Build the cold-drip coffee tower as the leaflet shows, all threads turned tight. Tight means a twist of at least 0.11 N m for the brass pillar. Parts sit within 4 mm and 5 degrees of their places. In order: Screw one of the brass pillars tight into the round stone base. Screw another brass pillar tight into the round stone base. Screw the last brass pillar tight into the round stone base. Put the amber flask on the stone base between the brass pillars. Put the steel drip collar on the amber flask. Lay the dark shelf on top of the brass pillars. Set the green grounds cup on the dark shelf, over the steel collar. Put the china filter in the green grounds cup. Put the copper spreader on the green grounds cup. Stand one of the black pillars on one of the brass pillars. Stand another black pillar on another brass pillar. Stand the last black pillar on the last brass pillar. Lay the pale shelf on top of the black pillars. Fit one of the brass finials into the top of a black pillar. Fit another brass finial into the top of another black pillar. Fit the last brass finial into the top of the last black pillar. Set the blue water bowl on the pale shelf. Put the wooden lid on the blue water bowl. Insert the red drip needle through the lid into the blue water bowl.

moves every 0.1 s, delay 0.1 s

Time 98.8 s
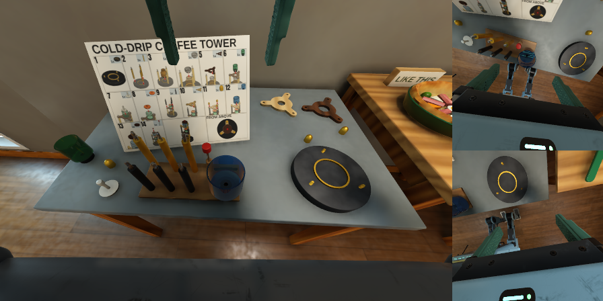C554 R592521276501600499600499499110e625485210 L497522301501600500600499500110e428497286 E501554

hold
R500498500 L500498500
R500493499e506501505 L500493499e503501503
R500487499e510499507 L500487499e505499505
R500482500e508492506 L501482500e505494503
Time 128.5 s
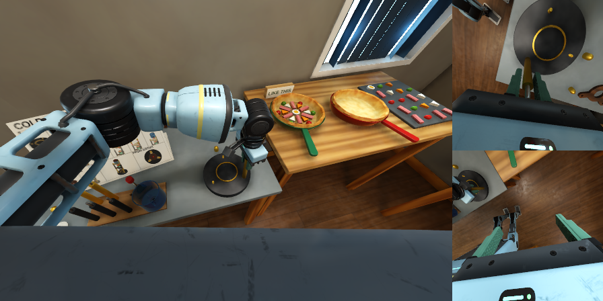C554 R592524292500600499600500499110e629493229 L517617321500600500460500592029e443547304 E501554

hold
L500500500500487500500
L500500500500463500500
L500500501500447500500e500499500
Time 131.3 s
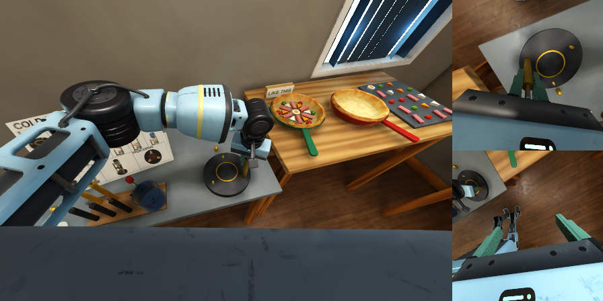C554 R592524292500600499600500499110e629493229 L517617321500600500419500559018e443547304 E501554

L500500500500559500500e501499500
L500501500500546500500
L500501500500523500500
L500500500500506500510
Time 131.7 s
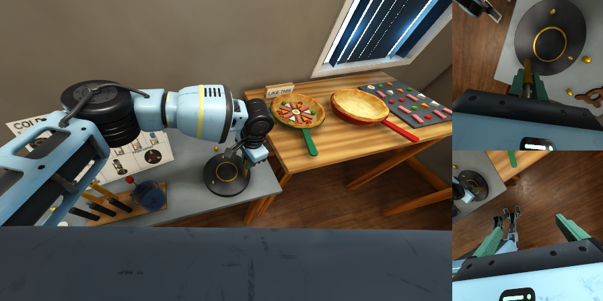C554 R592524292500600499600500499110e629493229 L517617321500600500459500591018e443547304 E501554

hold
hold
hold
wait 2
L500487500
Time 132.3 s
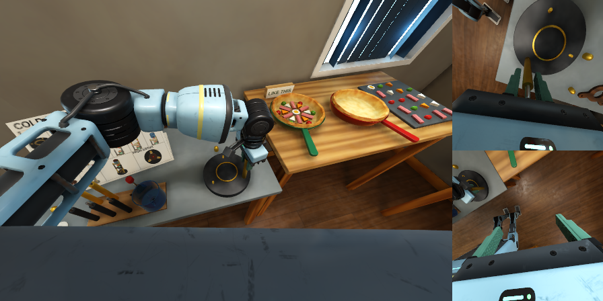C554 R592524292500600499600500499110e629493229 L517617321500600500459500591028e443547304 E501554

L500473500
L500463500e498478501
L498459500500499500500e496475500
L490461499500492500500e489478500
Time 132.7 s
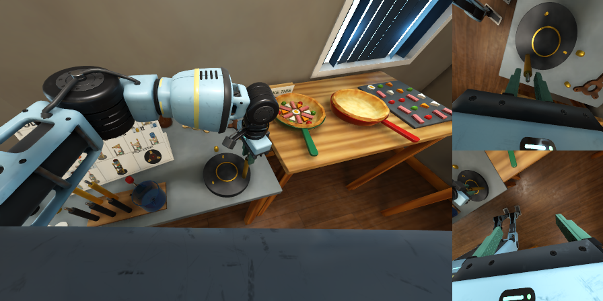C554 R592524292500600499600500499110e629493229 L516602321500600501459499591028e442538305 E501554

L479468496500482500500e477480499
L461483493499468500500e461488499
L447493491500456500500e447492496
L439500490500450500500e439494491
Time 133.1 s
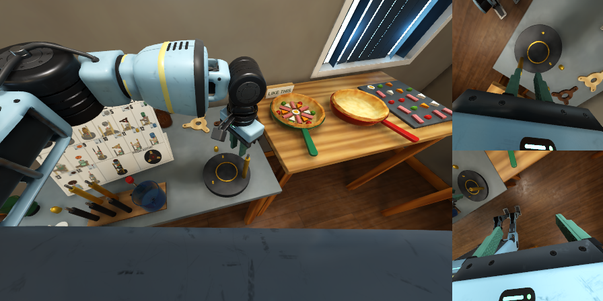C554 R592524292500600499600500499110e629493229 L501593318500600501423500564028e425532304 E501554

L439499490500448500510e440493486
L438501489499448500500e441495481
L438501489499448500500e442496476
L438500489500448500500e443497471
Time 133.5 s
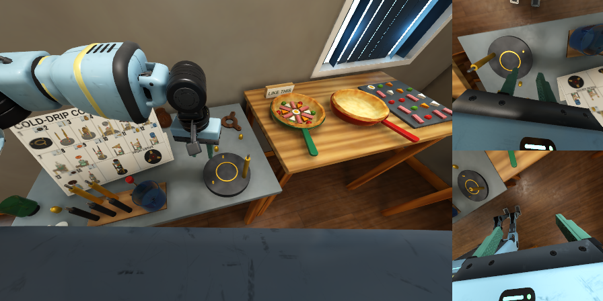C554 R592525292500600499600500499110e629493229 L471593313501600501402501481038e399530295 E501553

L438501489499448501500e446500467
L438500490499448501500e448502462
L438499490500448500500e450503456
L439501489500448500500e454507453
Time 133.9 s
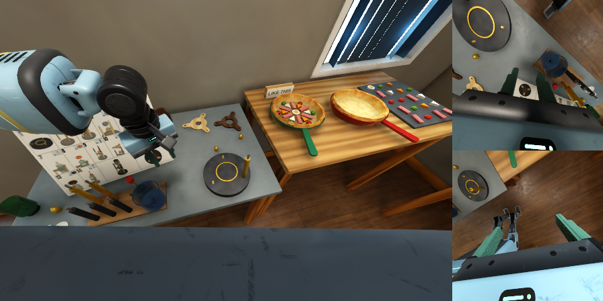C554 R592525292500600499600500499110e629493229 L444593308501600501444502417038e376530278 E501553

L439500489499448500500e460506450
L439499489499449501500
L439499490500449501500
L439501489500448501500
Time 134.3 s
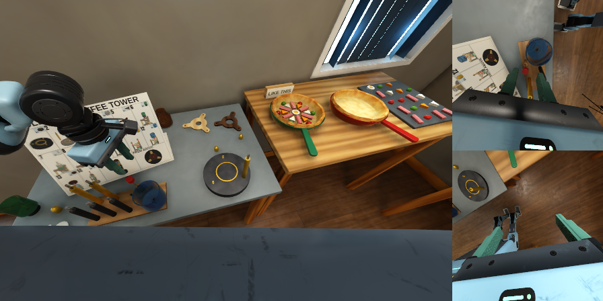C554 R592525293500600499600500499110e629493229 L420594304501600501509501400038e360535255 E501553

L440500490500449500500
L443503491500452500500
L450508492499458500500
L469517494499474501500
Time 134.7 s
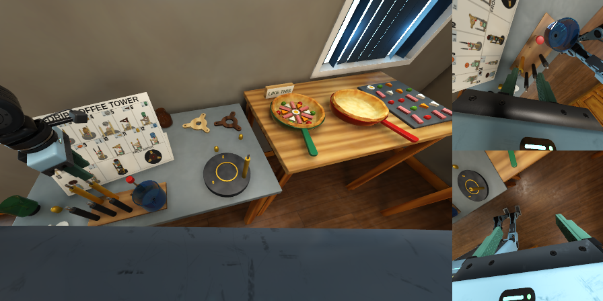C554 R592525292500600499600500499110e629493229 L395595299501600501573500431038e353541234 E501554

L488522498500490501500
L498516500
hold
hold
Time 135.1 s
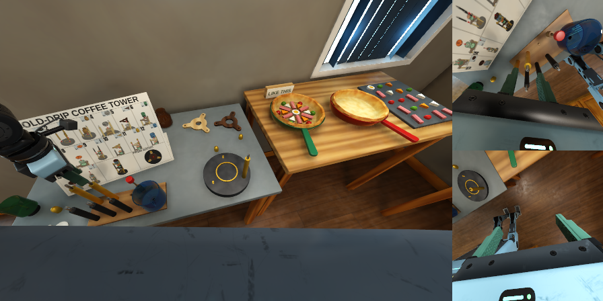C554 R592525292500600499600500499110e629493229 L392601299500600501579500438038e353542232 E501554

hold
L500512501
L500525501
L500533500
L500534500
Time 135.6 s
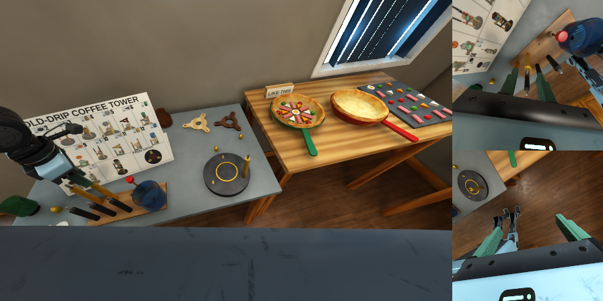C554 R592525292500600499600500499110e629493229 L392608299500600501578500438038e353543233 E501554

L500532499
L500526500
L500515500
hold
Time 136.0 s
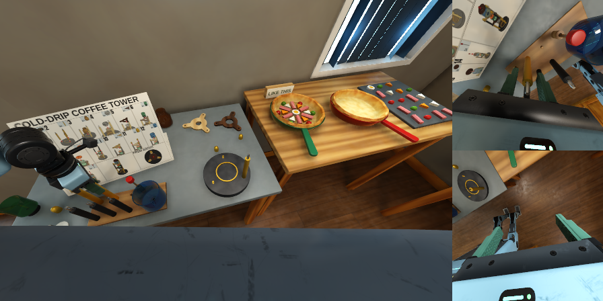C554 R592525292500600499600500499110e629493229 L392622299500600501578501438038e354544236 E501554

hold
L500499500500500500477
hold
hold
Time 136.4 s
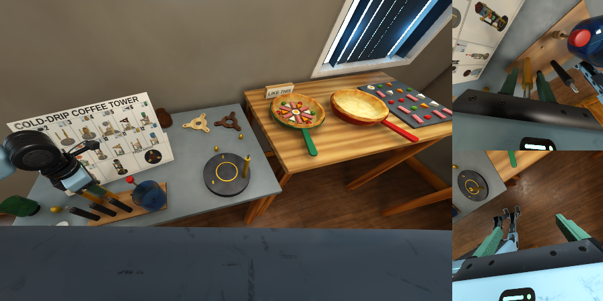C554 R592525292500600499600500499110e629493229 L392621299500600501578501438019e354544236 E501554

hold
hold
hold
L501488500500500500495
L502477502500499500500
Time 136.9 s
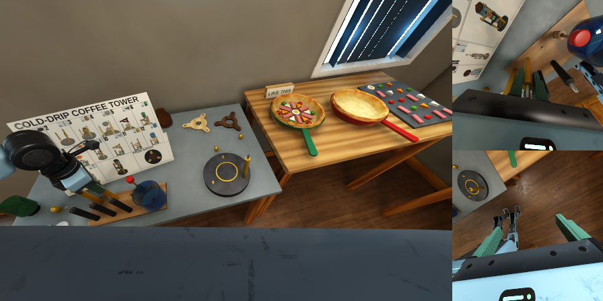C554 R592525292500600499600500499110e629493229 L392620299500600501578501438018e354544235 E501554

L507474507500494500500
L514477515500487500500
L526485527500478500500e509491538
L536493537500470500500e516487553
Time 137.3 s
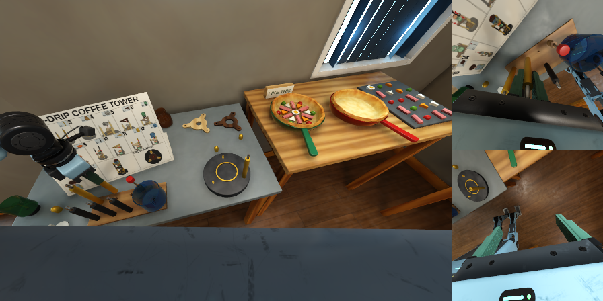C554 R592524292501600499600499499110e629493229 L401610308500600501591500460018e355541243 E501554

L542496542500465500500e523488559
L546496542500462499500e527491556
L549496538501461500500e532493554
L551496534500461500500e535495550
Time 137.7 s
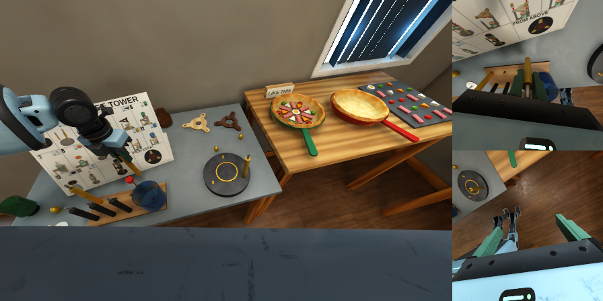C554 R592524292501600499600499499110e629493229 L421608325499600500599501515018e367536268 E501553

L553496532500460500500e539495546
L555495530501460500500
L556496525501460500500
L557497521500460499500
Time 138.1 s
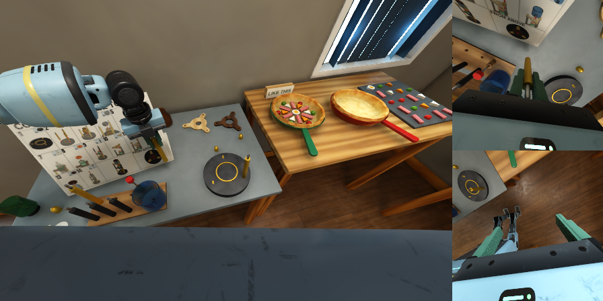C554 R592525292501600499600499499110e629493229 L446607338500600500572500569018e385536288 E501554

L558496518501461500500e548496530
L559496515501461500500e551495527
L561495510501461500500e552498523
L561496506500461500500e551500518
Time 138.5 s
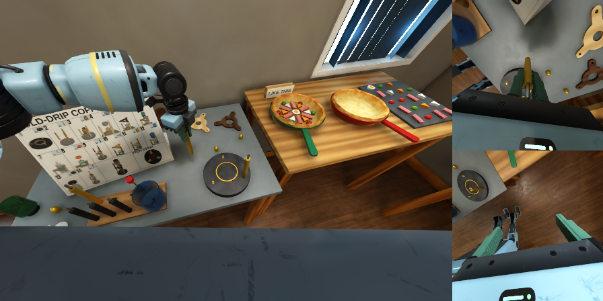C554 R592524292501600499600499499110e629493229 L472605343500600500522500598018e407535299 E501554

L561496504500462500500e553499514
L558498502500465499500e551500510
L542506501501475499500
L523516500501485500500
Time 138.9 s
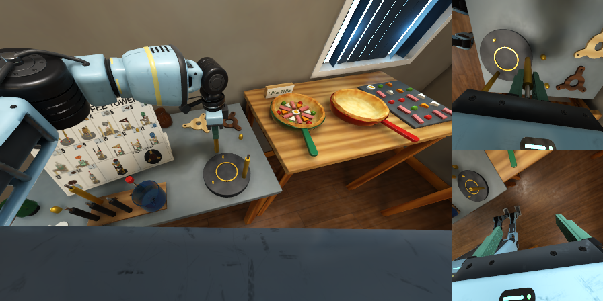C554 R592525292500600499600500499110e629493229 L492605345500600500480500598018e428535304 E501554

L509516500500493500500
L502510501
L499507500
L499506500
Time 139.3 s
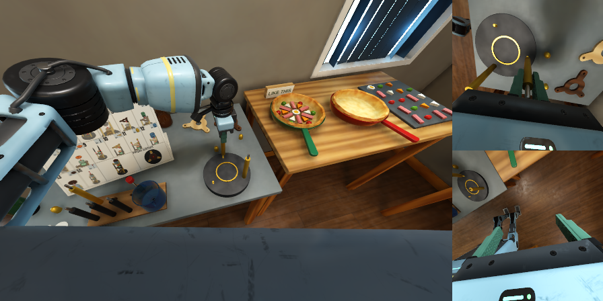C554 R592524292500600499600500499110e629493229 L495611345500600500474500597018e431539305 E501554

hold
hold
L500500500
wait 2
L500501500
L500502500
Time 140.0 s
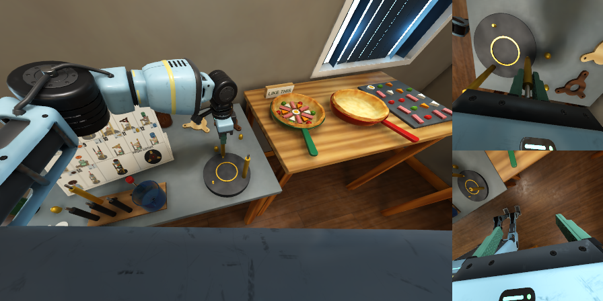C554 R592525292500600499600500499110e629493229 L495612345500600500474500597018e431539305 E501554

L500503499
L500503499
L500504500
L500505500
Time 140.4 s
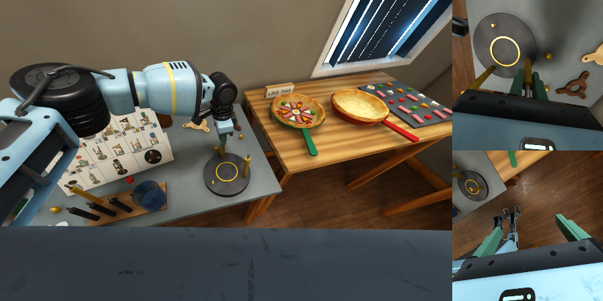C554 R592525292500600499600500499110e629493229 L495613345500600500475500597018e431540305 E501554

L500508500
L500509500501504500500
L500505500501525500500
L500501500500547500500e500501500
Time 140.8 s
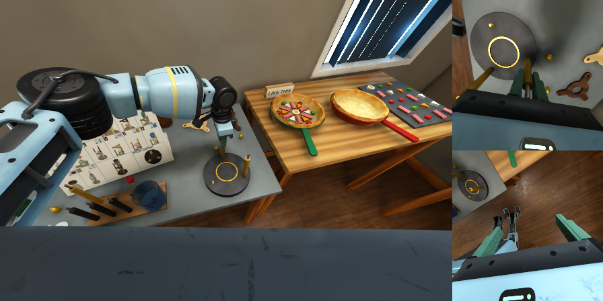C554 R592524292500600499600500499110e629493229 L495616345500600500482500598018e431542305 E501554

L500501500500556500500
L500501500500558500500
L500501500500559500500e500502500
L500501500500559500500
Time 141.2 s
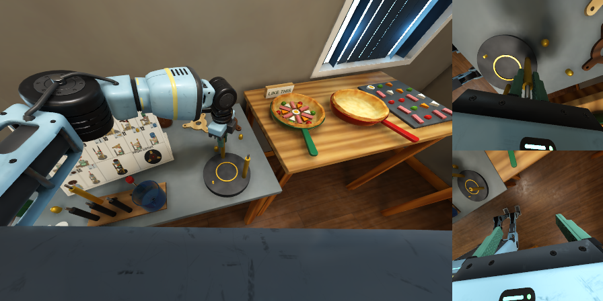C554 R592525292500600499600500499110e629493229 L494616345500600500561500579018e431543305 E501554

L500501500500559500500
L500501500500559500500e500501500
L500501500500559500500
L500501500500559500500
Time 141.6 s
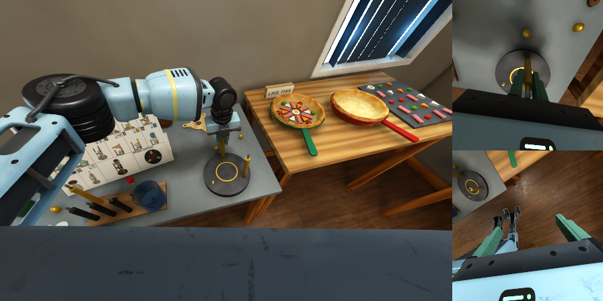C554 R592525292500600499600500499110e629493229 L495616345500600501600500491018e431544305 E501554

L500501500500559500500e501501501
L500501500500559500500
L500501500500560500500
L500501500500560500500e500501500
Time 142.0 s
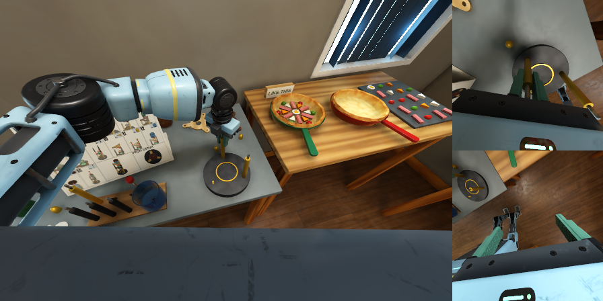C554 R592524292500600499600500499110e629493229 L494616345500600501556500417018e430545305 E501554

L500501500500559500500
L501501500500559500500
L500501500500559500500e500501500
L500501500500559500500
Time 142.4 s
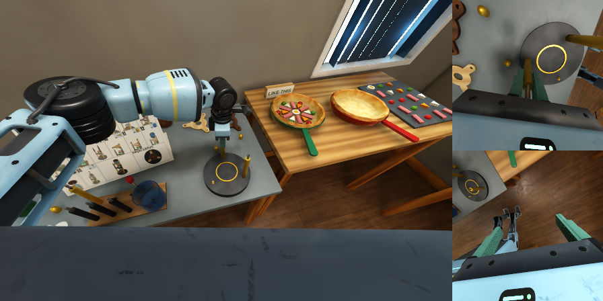C554 R592524292500600499600500499110e629493229 L495616345500600501471501404018e431545305 E501554

L500501500500559500500
L500501500500559500500e500501500
L500501500500559500500
L500501500500559500500e500500500
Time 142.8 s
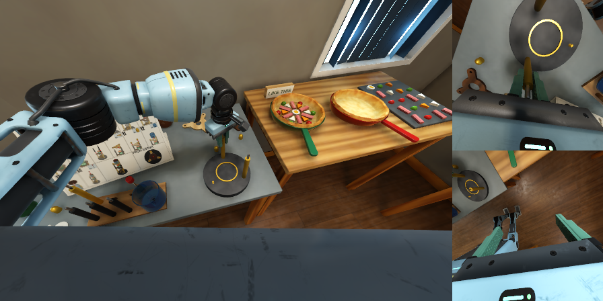C554 R592524292500600499600500499110e629493229 L495616345500600501412500453018e430546305 E501554

L500501500500559500500
L500501500500559500500
L500501500500558500500e500500500
L500501500500555500500
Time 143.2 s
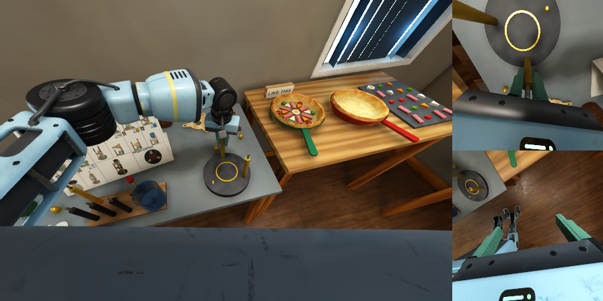C554 R592524292500600499600500499110e629493229 L495616345500600500412500548018e430546305 E501554

L500501500500535500500
hold
L500501500500502500500
hold
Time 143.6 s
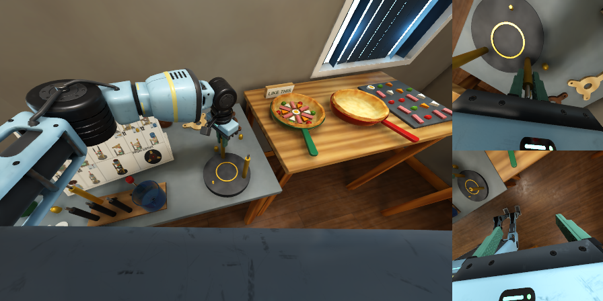C554 R592524292500600499600500499110e629493229 L494616345500600500432500573018e430546305 E501554

hold
L500502500500499500511
hold
hold
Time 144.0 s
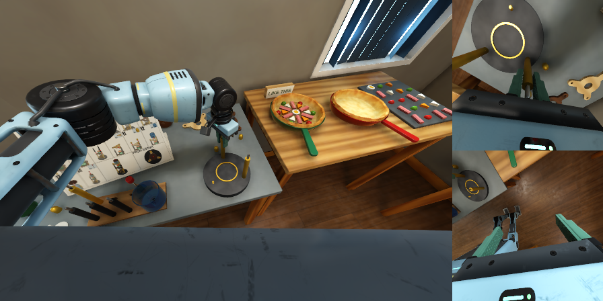C554 R592524292500600499600500499110e629493229 L494617344500600500432500573029e430547305 E501554

L500499500500500500500
L500499500500496500500
L500499500500475500500e500497500
L500500501500453500500
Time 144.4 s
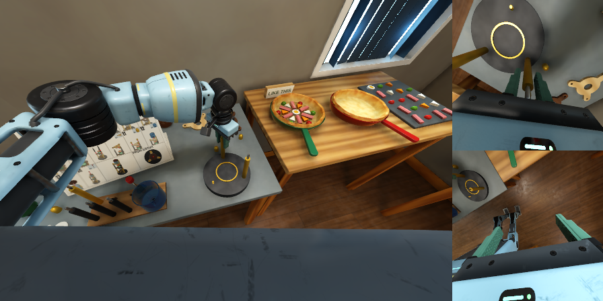C554 R592524292500600499600500499110e629493229 L494617344500600500426500568029e430546305 E501554

L501500500500444500500
L500500500500442500500e500498500
L500499500500441500500
L500499500500441500500
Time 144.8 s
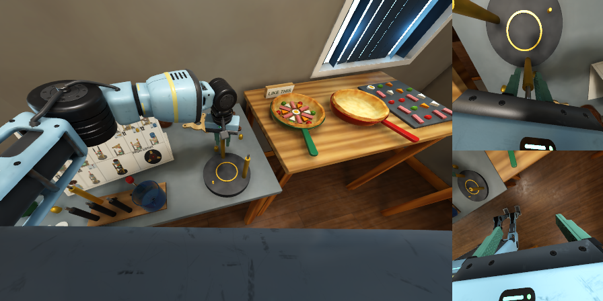C554 R592524292500600499600500499110e629493229 L495616345500600501402500479029e430546305 E501554

L500500500500441500500e502498501
L500500500500441500500
L501500500500441500500
L500500500500441500500e501498500
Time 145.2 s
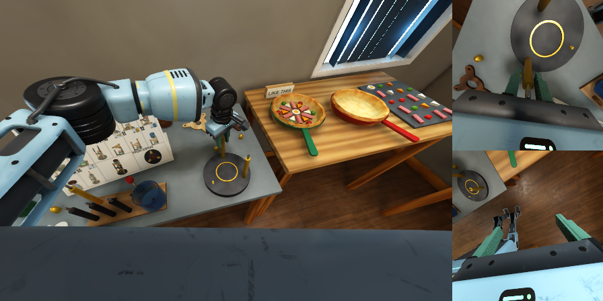C554 R592524292500600499600500499110e629493229 L495616345500600501455501411029e430546305 E501554

L500500500500441500500
L500500500500441500500e501497500
L500501500499441500500
L500500500500441500500
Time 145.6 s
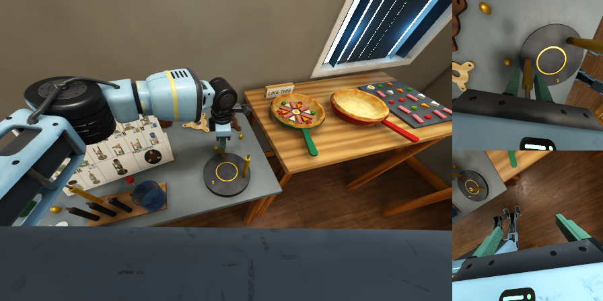C554 R592524292500600499600500499110e629493229 L495617345500600501530501405029e431545305 E501554

L500500500500441500500e500497500
L500500500500441500500
L500499500500441500500
L500500500500441500500e498497499
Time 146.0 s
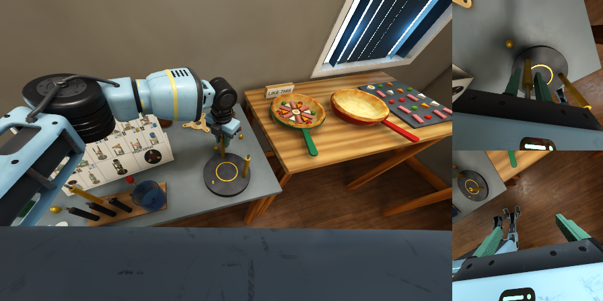C554 R592524292500600499600500499110e629493229 L495616345500600500593500464029e431544305 E501554

L499500500500442500500
L500500500500441500500e500497500
L500501500500441500500
L500500500500441500500e500497500
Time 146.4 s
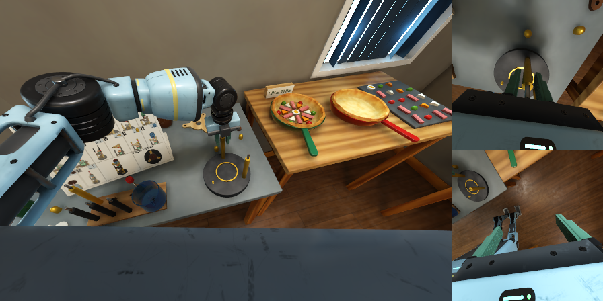C554 R592524292500600499600500499110e629493229 L495616345500600500587500550029e431543305 E501554

L500500500500441500500
L500500500501441500500
L500500500501441500500e501496500
L500500500500445500486
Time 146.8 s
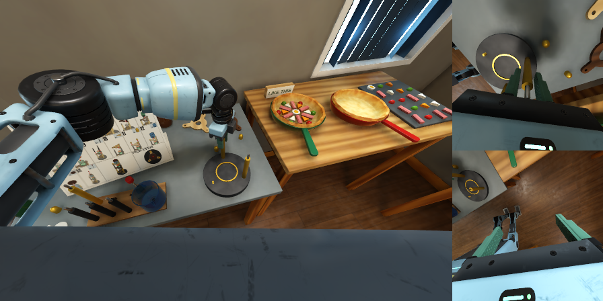C554 R592524292500600499600500499110e629493229 L495616344500600501516499599029e431542305 E501554

L500499500500466500500
L500501500500487500500
L500500500
L500500500500504500500
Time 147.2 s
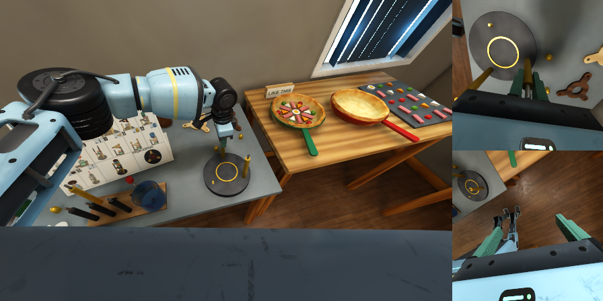C554 R592524292500600499600500499110e629493229 L495616345500600501474499597018e432542305 E501554

L500500500500525500496e498499499
L500500500500547500500
L500500500500558500500e499501500
L500500500500559500500
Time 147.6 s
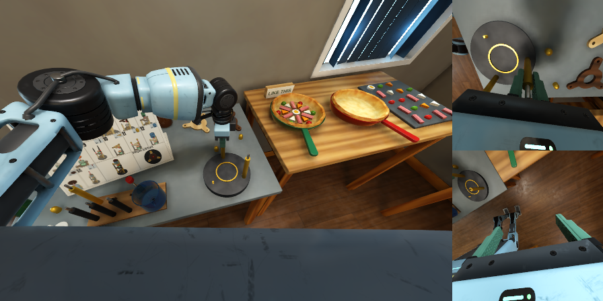C554 R592524292500600499600500499110e629493229 L495616344500600501533499595018e431542305 E501554

L500500500500558500500
L500500500500558500500e499501500
L500500500500559500500
L500500500500559500500
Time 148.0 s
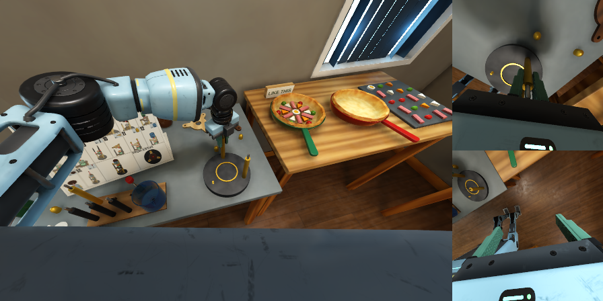C554 R592524292500600499600500499110e629493229 L495616344500600501594500535018e431543305 E501554

L500500501500559500500e500501500
L500500501500559500500
L500500500500559500500
L500500500500559500500e501501500
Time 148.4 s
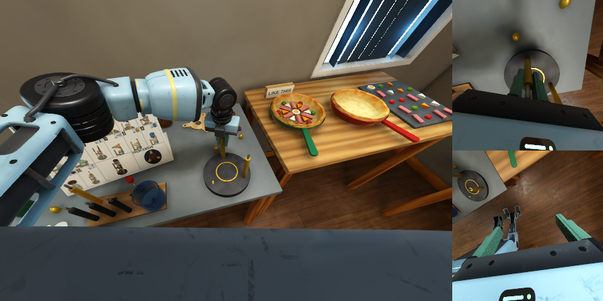C554 R592524292500600499600500499110e629493229 L494616344500600501591500459018e430545305 E501554

L501500500500559500500
L501500500500560500500
L501500500500559500500e501500500
L500500500500559500500
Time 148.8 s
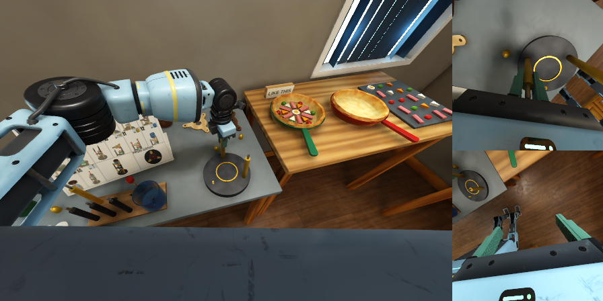C554 R592525292500600499600499499110e629493229 L495617345500600500515500401018e431545305 E501554

L501500500500560500500
L501500500500559500500e501500500
L501500500500558500500
L501500500500559500500
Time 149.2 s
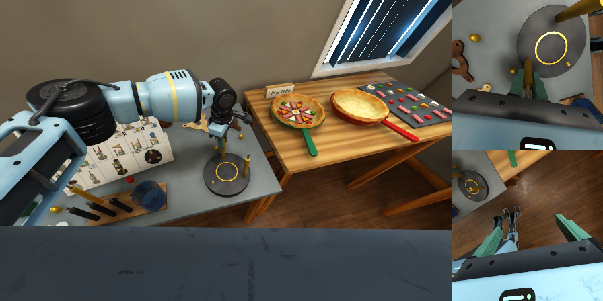C554 R592525292500600499600500499110e629493229 L495617345500600500432500426018e431546305 E501554

L500500500500559500500e500500500
L500500500500559500500
L500500500500559500500
L500500500500559500500e500499500
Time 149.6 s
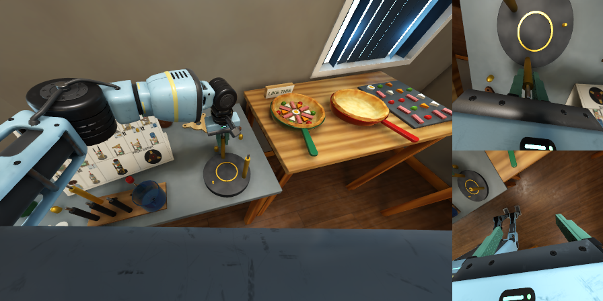C554 R592525292500600499600500499110e629493229 L494617345500600500400500495018e431547305 E501554

L500500500500559500500
L500500500500555500500
L500500500500534500500
L500500500500512500500
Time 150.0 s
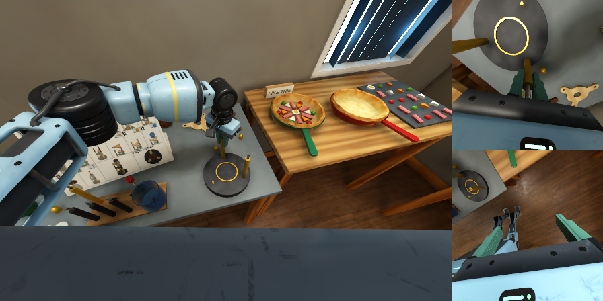C554 R592524292500600499600500499110e629493229 L495617345500600500430500572018e431547305 E501554

hold
hold
L500500500500500500511
hold
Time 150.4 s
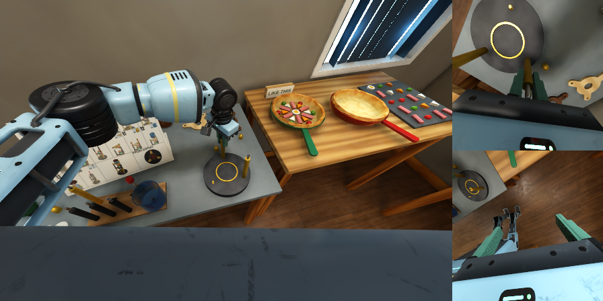C554 R592524292500600499600500499110e629493229 L495617345500600500432500573023e431547305 E501554

hold
hold
L500500500500496500500
L500500500500475500500e500496500
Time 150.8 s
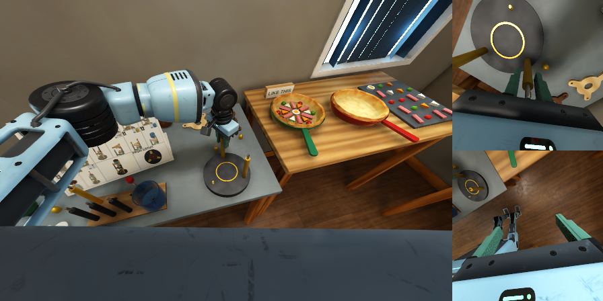C554 R592524292500600499600500499110e629493229 L495617345500600500431500573029e431547305 E501554

L500500500500453500500
L500499500500443500500
L500500500500442500500e500498500
L500500500500441500500
